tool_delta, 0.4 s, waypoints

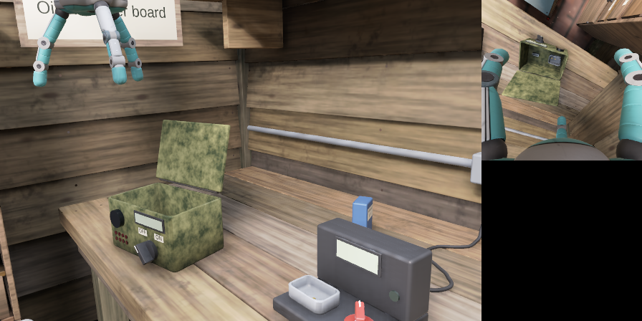R -257 3 750, 0 100 0, -58 0 82, 184, tips 0 -106 179, 91 53 179, -91 53 179. Camera 1208, -1 23 97, 100 4 0

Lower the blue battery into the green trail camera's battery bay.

R496486505500500503484t500512500i490494500m510494500
